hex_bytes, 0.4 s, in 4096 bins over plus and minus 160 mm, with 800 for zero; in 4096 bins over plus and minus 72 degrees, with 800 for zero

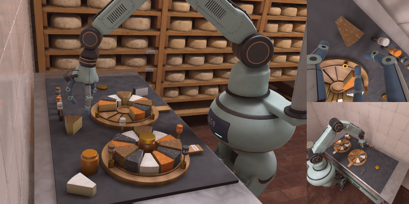R -234 463 1038, -15 99 0, -45 -7 89, 74, tips 0 -82 146, 23 13 146, -23 13 147. Base. Camera 1359, 3 39 92, 100 -8 0

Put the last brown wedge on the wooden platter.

9756D78C3808840A2D7A0800800800800800800800800800800800800
